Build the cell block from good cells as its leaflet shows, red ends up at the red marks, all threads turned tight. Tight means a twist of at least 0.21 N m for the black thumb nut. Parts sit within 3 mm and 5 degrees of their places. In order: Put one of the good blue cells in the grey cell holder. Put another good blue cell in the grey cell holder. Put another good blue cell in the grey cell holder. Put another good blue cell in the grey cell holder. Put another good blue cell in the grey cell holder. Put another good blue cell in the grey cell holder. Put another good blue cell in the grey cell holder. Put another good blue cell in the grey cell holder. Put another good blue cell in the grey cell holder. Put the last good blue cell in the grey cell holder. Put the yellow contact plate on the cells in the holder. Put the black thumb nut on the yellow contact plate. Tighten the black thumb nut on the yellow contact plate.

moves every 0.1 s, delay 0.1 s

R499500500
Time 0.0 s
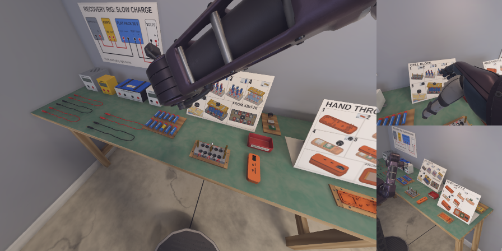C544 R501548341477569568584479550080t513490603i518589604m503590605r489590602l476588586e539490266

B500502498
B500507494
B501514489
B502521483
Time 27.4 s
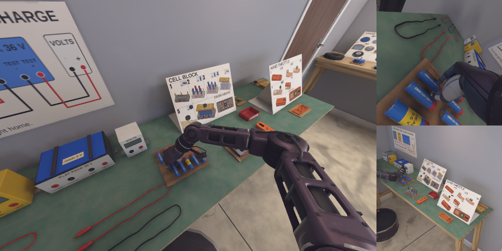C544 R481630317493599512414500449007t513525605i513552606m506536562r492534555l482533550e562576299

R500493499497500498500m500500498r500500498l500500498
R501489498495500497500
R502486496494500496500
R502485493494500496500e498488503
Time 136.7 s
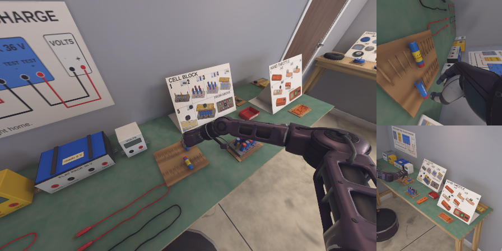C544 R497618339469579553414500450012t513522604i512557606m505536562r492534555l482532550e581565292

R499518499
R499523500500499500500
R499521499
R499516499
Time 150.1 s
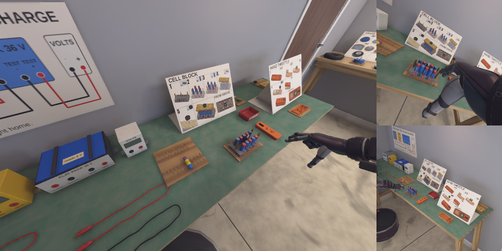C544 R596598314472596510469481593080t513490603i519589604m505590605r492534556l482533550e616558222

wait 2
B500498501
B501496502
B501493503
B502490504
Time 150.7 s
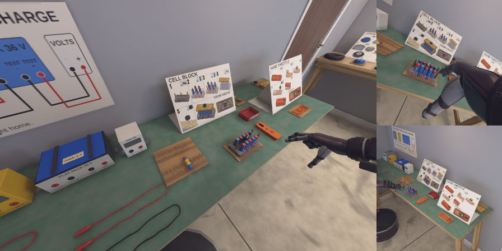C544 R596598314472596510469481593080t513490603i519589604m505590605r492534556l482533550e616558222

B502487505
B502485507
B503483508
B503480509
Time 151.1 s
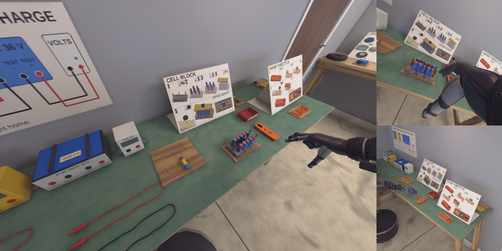C544 R596598314472596510469481593080t513490603i519589604m505590605r492534556l482533550e616558222

B504477510
B504475511
B505472512
B505470513
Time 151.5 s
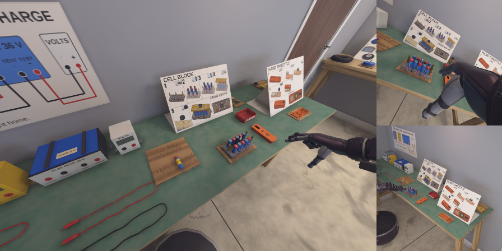C544 R596598314472596510469481593080t513490603i519589604m505590605r492534556l482533550e616558222

B505467515
B506465516
B506463516
B507461517
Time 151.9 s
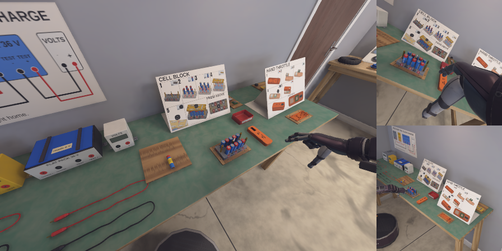C544 R596598314472596510469481593080t513490603i519589604m505590605r492534556l482533550e614558222

B507458519
B508456520
B508455520
B508453521
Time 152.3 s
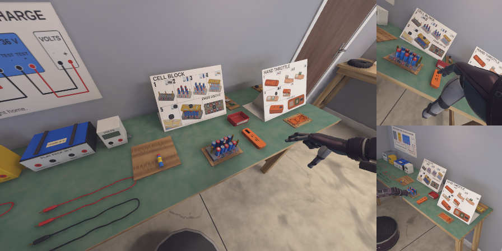C544 R596598314472596510469481593080t513490603i519589604m505590605r492534556l482533550e613558221

B508450522
B509448523
B509448523
B510446524
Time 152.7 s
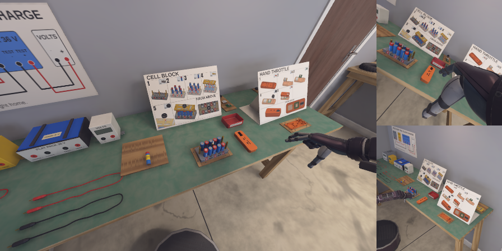C544 R596598314472596510469481593080t513490603i519589604m505590605r492534556l482533550e615558222

B510443525
B510442526
B511441526
B511440527
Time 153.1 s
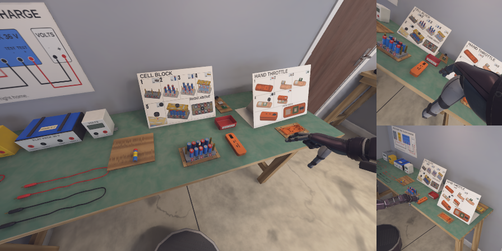C544 R596598314472596510469481593080t513490603i519589604m505590605r492534556l482533550e615558222

B511438527
B511437528
B512436528
B512436529
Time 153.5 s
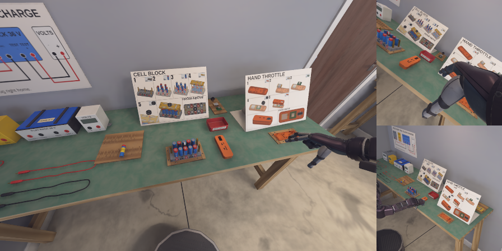C544 R596598314472596510469481593080t513490603i519589604m505590605r492534556l482533550e612558221

B512436529
B512434529
B512434529
B512433530
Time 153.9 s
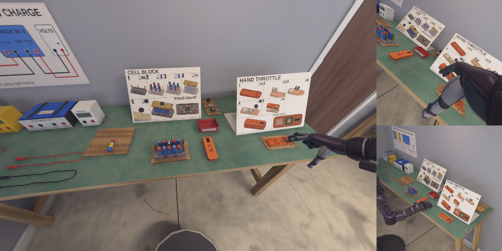C544 R596598314472596510469481593080t513490603i519589604m505590605r492534556l482533550e616558222

B512433530
B512433530
B512432530
B512433530
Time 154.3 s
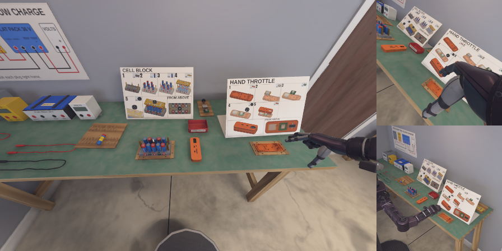C544 R596598314472596510469481593080t513490603i519589604m505590605r492534556l482533550e612558221

B512432530
B512433530
B512433530
B512434529
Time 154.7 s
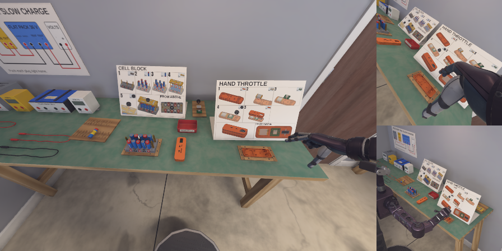C544 R596598314472596510469481593080t513490603i519589604m505590605r492534556l482533550e616558222

B512434529
B512434529
B512435529
B512435529
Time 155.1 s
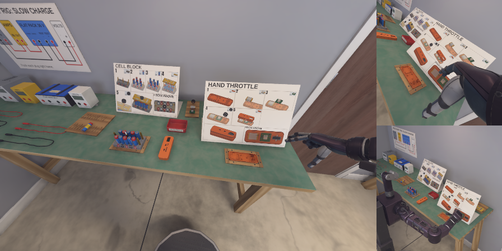C544 R596598314472596510469481593080t513490603i519589604m505590605r492534556l482533550e615558222

B512436528
B511438527
B511439527
B511440527
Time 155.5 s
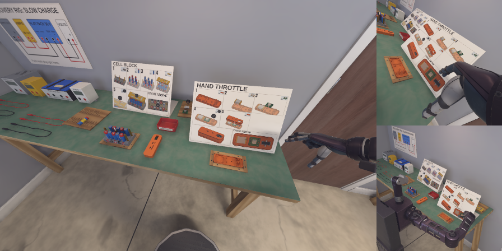C544 R596598314472596510469481593080t513490603i519589604m505590605r492534556l482533550e616558222

B511441526
B510442526
B510445525
R498499500 B509446524
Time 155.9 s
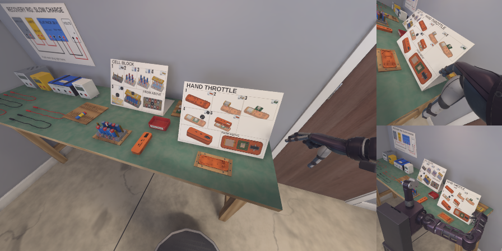C544 R596598314472596510469481593080t513490603i519589604m505590605r492534556l482533550e615558222

B509447523
B509448523
B509450522
B508453521
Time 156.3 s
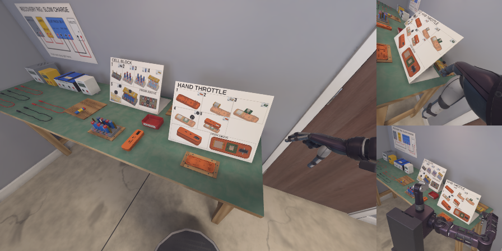C544 R596598314472596510469481593080t513490603i519589604m505590605r492534556l482533550e616558222

B508456520
B508456520
B507459518
B506461517
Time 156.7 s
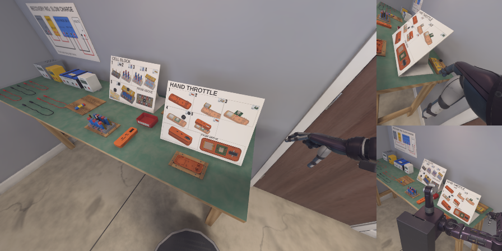C544 R596598314472596510469481593080t513490603i519589604m505590605r492534556l482533550e614558221

B506464516
B506465516
B505468514
B505470513
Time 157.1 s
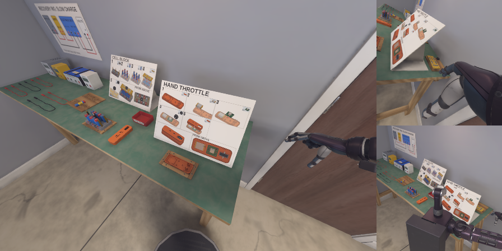C544 R596598314472596510469481593080t513490603i519589604m505590605r492534556l482533550e614558222

B505473512
B504475511
B503478510
B503481509
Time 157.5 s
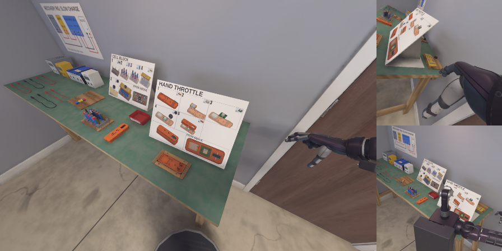C544 R596598314472596510469481593080t513490603i519589604m505590605r492534556l482533550e615558222

B503483508
B503485506
B502488505
B501491504
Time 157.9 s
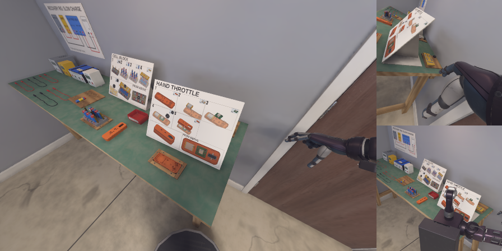C544 R596598314472596510469481593080t513490603i519589604m505590605r492534556l482533550e615558222

B501494503
hold
hold
hold
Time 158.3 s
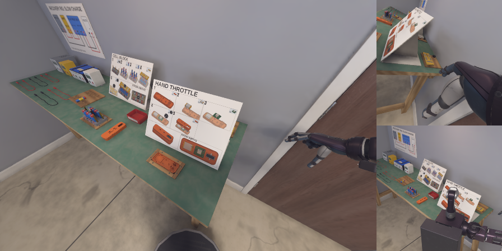C544 R596598314472596510469481593080t513490603i519589604m505590605r492534556l482533550e615558222

hold
hold
R496501506499502501500t500505501i501497501m500496500
R491503514499506502500t500509501i501495501m500495500
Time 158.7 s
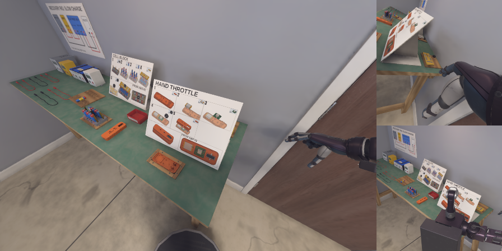C544 R596598314472595510470481593080t513491603i520589605m505589605r492534556l482533550e616558223

R484505527497511504500t500508501m500495500
R480507539496515506500i500495500m500495500
R478509552495519509500i500495500m500495500
R478510559495521512500t500505500i500498500m500498500
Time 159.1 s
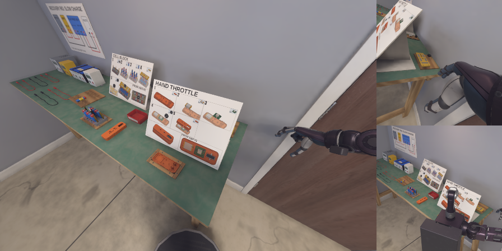C544 R589601329466593511490485598070t513499604i520581605m505582605r492534556l482533550e615556236

R476513561496522513500t500501500i500499500m500498500e488493558
R473516560496523512500t500499500e483492558
R468518556496523510500e477492560
R464519552497522508500t500499500
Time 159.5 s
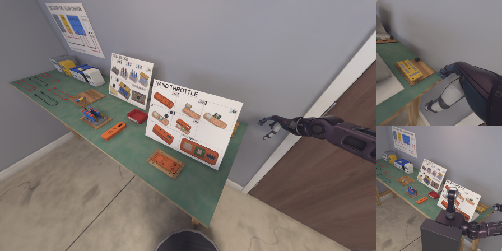C544 R578607353455588516522493597068t513499604i520580605m505580605r492534556l482533550e609553260

R463519546498520506500
R464519539498519505500
R471515529498515503500
R479511520499511502500
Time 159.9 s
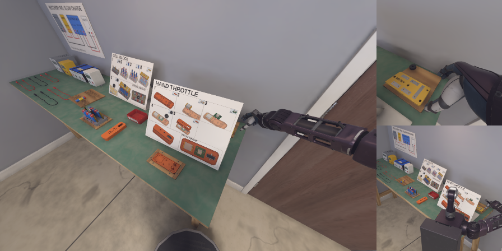C544 R566614367453585524543499590068t513499604i520580605m505580605r492534556l482533550e600555274

R488506512500507501500
R492503506500504500500
R495501503500502500500
R497500502
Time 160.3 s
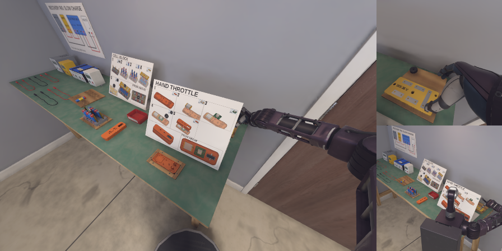C544 R561617372454585527551500586068t513499604i520580605m505580605r492534556l482533550e594559281

R498500501
hold
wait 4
R499499498
hold
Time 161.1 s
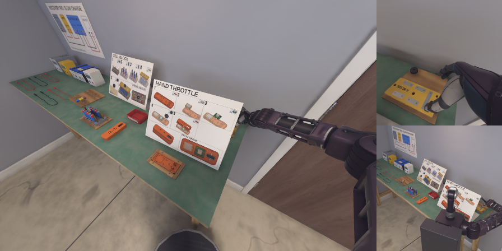C544 R561617373454585527551500586068t513499604i520580605m505580605r492534556l482533550e594560281

hold
R499499499
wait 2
R494503500500501499500
R488507501499501498500
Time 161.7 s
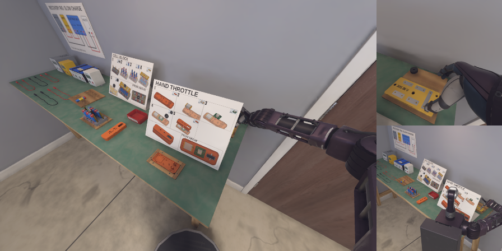C544 R561617373454585527551500586068t513499604i520580605m505580605r492534556l482533550e594560282

R479515504498500497500
R475520506498500496500e482510516
R477522506e482511515
R484519504
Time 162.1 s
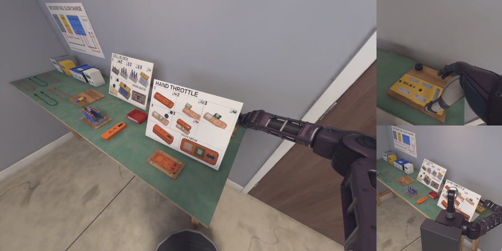C544 R553623375458587525552500586068t513499604i520580605m505580605r492534556l482533550e588563287

R491513502
R494509501
R497504501
R498502500
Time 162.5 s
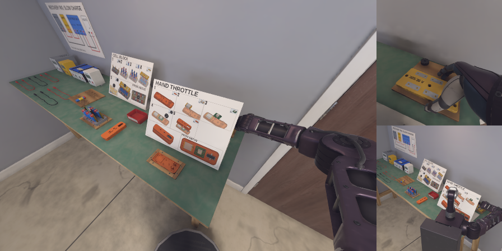C544 R550629376458587525552500586068t513499604i520580605m505580605r492534556l482533550e585566289

hold
R498500499
Rt500506500i500495500m500495500
hold
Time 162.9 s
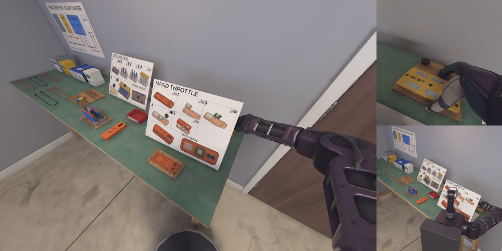C544 R549629376458587525552500585068t513499604i520580605m505580605r492534556l482533550e585566289

Rt500506500i500495500m500495500
Rt500505500i500495500m500495500
Rt500505500i500495500m500495500
Rt499500500i499500500m500498500
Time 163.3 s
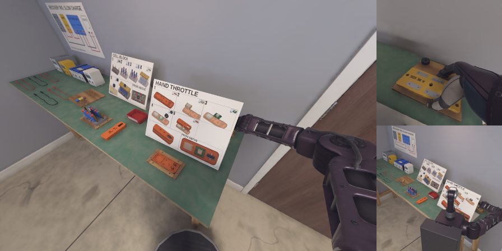C544 R549629376458587525552500585056t513505604i520574605m505573605r492534556l482533550e585567289

Rt500507500i500498500m500498500r500500499
Rt501515499i499494500m500495499r500500497l500500498
Rt501521498i500491500m500492499l501500498
Rt501519498m500491499
Rt501519498i499489500m500489499r500500498l501501498
Rr500500498
Rr500500498l500500498
hold
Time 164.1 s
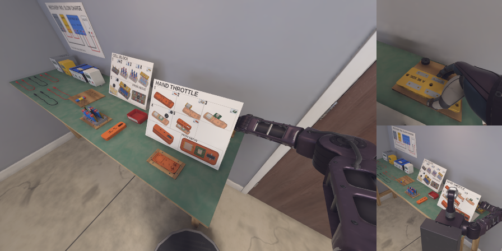C544 R549629376458587526552500585053t513507604i520572606m505573605r492534551l483534546e585567289

R500496499m500490498r500500498l500500498
R502490498
R510482496
R522477494t501520498r500501498l500501499
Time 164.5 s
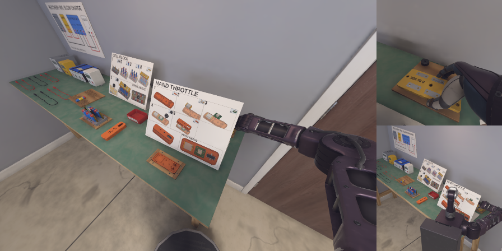C544 R551626375458587525552500585053t513507604i520572606m505572605r492534549l482534544e587564288

R532474491
R537473487500499500500e523478480
R539471481500498500500
R542466475500496500500
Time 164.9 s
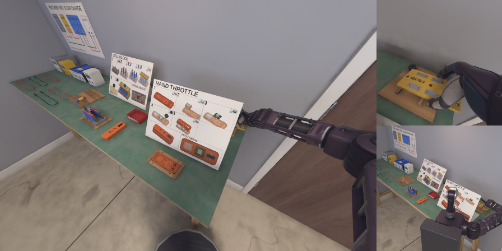C544 R563617372458587525551500586053t512507604i520572606m505572605r492535548l482534544e593559282

R540460471500496501500i500491499m500491499r499501499l500501499
R536453471500496501500
R524446476500499501500
R509439484500502501500e509476477
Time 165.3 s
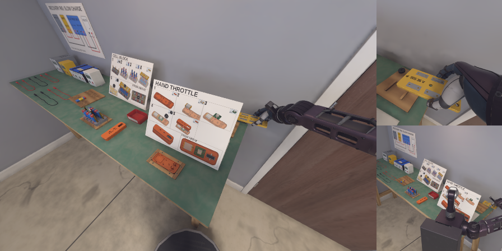C544 R580598360456587524548500588053t512507604i520572605m505572605r491536547l482535543e606549265

R493436492499505500500e500472490
R480437500499508499500e491469504
R470438506499510499500e484467513
R467440510499511499500e479467518
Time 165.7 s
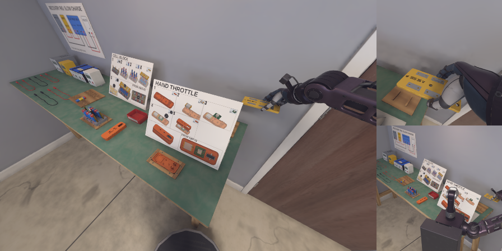C544 R574573359459587528556500583053t512507604i520572605m505573605r491536547l482535543e604537264

R469442509500510499500e477468517
R475446506500509499500e477470513
R483453502500507499500t503520498e482476507
R492464498500504500500e489483502
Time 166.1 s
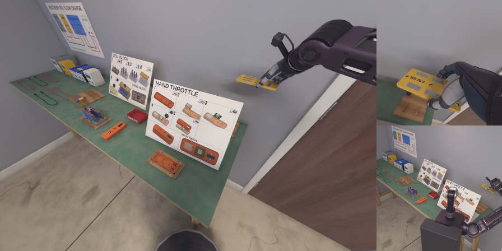C544 R566554362463587532565500576053t512507604i520572605m505573605r491536547l482535543e597527269

R498477496
R501486497
R500492498
R499494499
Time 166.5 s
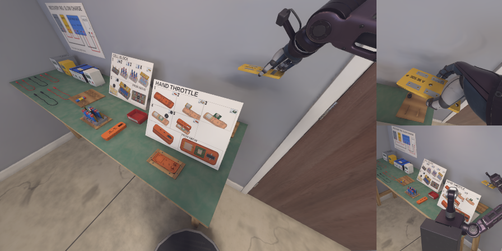C544 R565546362464587533567500574053t514507605i520572605m505572605r491536547l482535543e594522269

R499496499500501499500
hold
hold
hold
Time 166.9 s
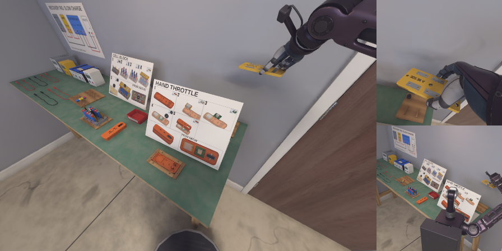C544 R565544361465588533568500573053t514507605i520572605m505572605r491536547l482535543e593522269

Rt500520498i499490500 B500502501
B500508505
B501517510
R495499499 B501527516
R494499500 B501536522
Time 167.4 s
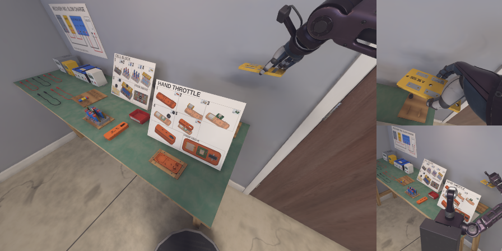C544 R565545362464587533568500574053t513507605i520572606m505573605r491536547l482535543e590522271

B501544527
B501551531
B501558534
B500563538
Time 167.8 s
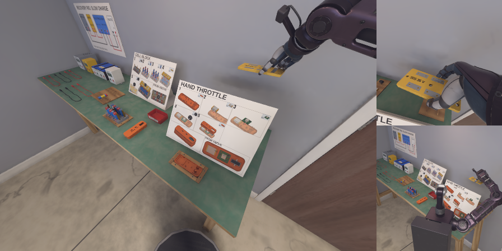C544 R565545361465588533568500574053t513507605i520572606m505573605r491536547l482535543e588522271

B500566540
B500570542
B501571543
B500572543
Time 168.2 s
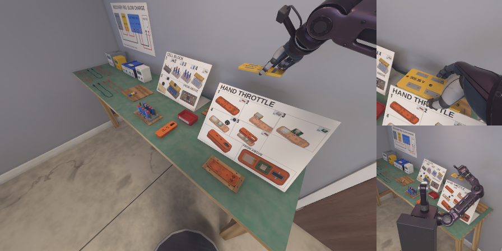C544 R565545361465588533568500574053t513507605i520572606m505573605r491536547l482535543e593522269

B500571543
B500569541
B501565539
B501559536
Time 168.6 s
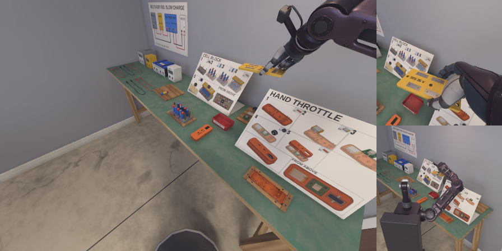C544 R565545361465588533568500573053t513507605i520572606m505573605r491536547l482535543e590522271

B501554533
B501548529
B501540524
B500532519
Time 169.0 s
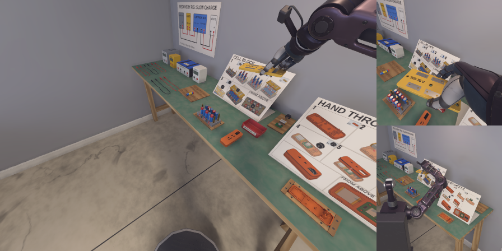C544 R566545361465588533568500573053t513507605i520572606m505573605r491536547l482535543e592522270

B500522514
R502499498501500501500 B501513508
hold
hold
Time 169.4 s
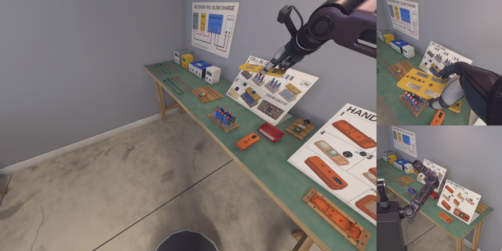C544 R566544361464587533568500573053t513507605i520572606m505573605r491536547l482535543e595522269

Rt502520498
hold
hold
hold
